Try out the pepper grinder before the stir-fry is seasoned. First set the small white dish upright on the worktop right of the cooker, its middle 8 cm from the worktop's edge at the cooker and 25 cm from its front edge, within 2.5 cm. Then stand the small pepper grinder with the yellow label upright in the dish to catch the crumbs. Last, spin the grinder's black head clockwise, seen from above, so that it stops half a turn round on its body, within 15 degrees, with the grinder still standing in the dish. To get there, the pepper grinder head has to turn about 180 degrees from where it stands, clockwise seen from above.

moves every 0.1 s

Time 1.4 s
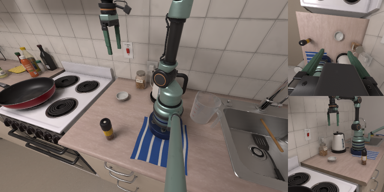C540 R463546390500600500530500596080

hold
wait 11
R500508500500498500460
R499519499500495500460
R499532498500492500460
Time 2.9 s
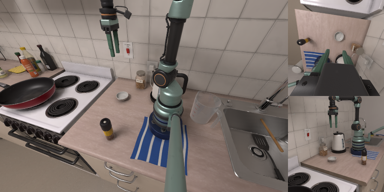C540 R462551389500600500525500597035

R498541498500489500486
R498546498500488500500
R498548497500488500500
R498549498500488500500
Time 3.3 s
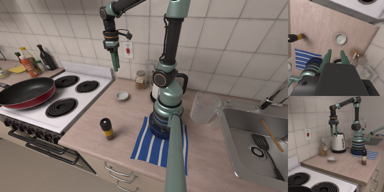C540 R462572388500600500507500600030

R498549498500487500500
R499550498500487500500
R499549499500489500500
R499549499
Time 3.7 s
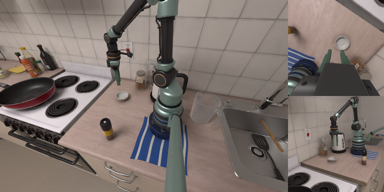C540 R461594388501600500490500599030

R499547499
R499541499
R499533500
R500522500
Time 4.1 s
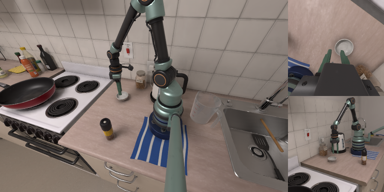C540 R461611387501600500490500599030

R500513500
R500506500
R500503500
hold
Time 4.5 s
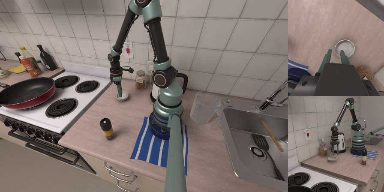C540 R461613387500600500490500599030

hold
hold
R501507500500499500500
R501514499
R502519499
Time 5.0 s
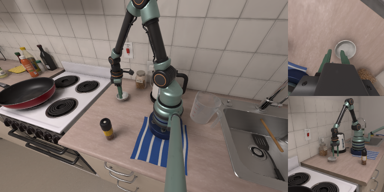C540 R461617387500600500489500599030

R501520499
R500518499
R500513500
R500506500
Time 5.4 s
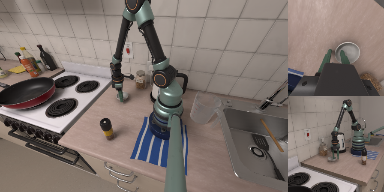C540 R461624387500600500489500599030

hold
R500500500
R500500500500500501470
hold
R500500500500500500500
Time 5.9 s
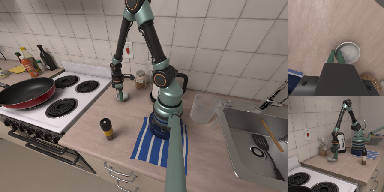C540 R461624387500600500489500599007

hold
hold
hold
R500494500500498500500
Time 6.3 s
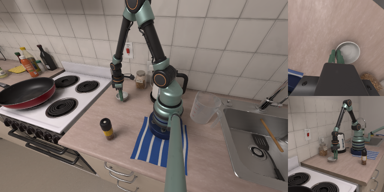C540 R461624387499600501489499599006

R499486499500496499500
R496477494499493499500
R490472488499490499500
R480478479500489500500
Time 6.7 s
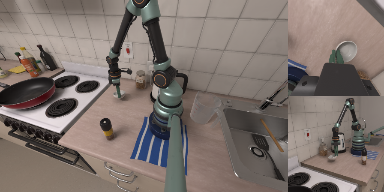C540 R458614383500600500477500597004

R471490470500489500500
R466497467500489500500
R466500466500490500500
R467502467500490500500
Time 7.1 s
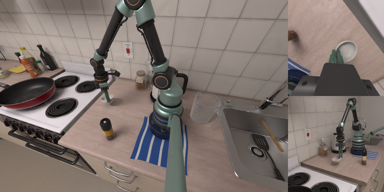C540 R443612369500600500462500592004

R470504469500490500500
R478508478500492500500
R488512488500494501500
R495509496500496501500
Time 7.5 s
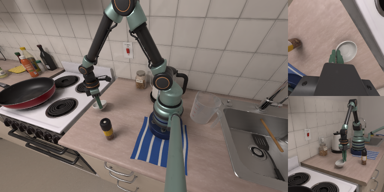C540 R435616361500600500452500587004

hold
hold
hold
R499506500
R499513500
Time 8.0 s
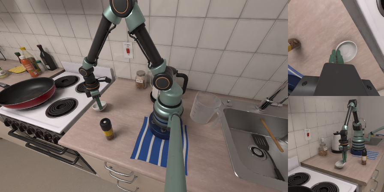C540 R435618361500600500451500587004

R500514500
R500511500
R500510500
R501512500500500499521
